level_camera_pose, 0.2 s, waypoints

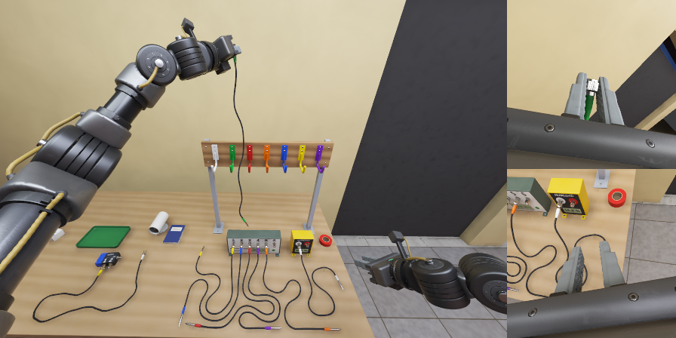R 345 559 352, -23 71 67, 94 0 33, 22. L -59 -8 688, 45 -8 89, 79 -42 -44, 14. Base. Head 0 31. Camera 787, 0 52 85, 100 0 0
R586640338477571567594500533022 L485498422545492589579458456014 B500500500 E500500

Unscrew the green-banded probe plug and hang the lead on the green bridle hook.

L464511427529494595585456471000 E499501
